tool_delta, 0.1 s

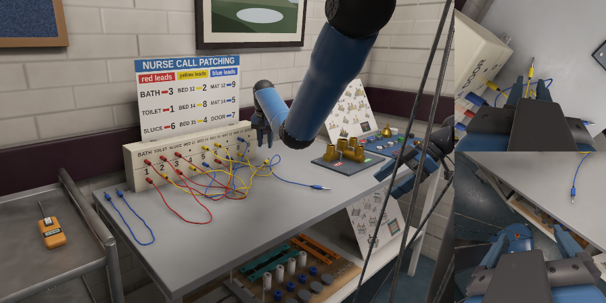R 444 387 789, -68 73 4, 5 0 100, 94. L 151 399 1177, 9 97 21, 92 0 -39, 30. Base. Camera 1269, 0 35 94, 100 0 0

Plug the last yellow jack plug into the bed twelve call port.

R500500500 L496500528500501500500 B500500500
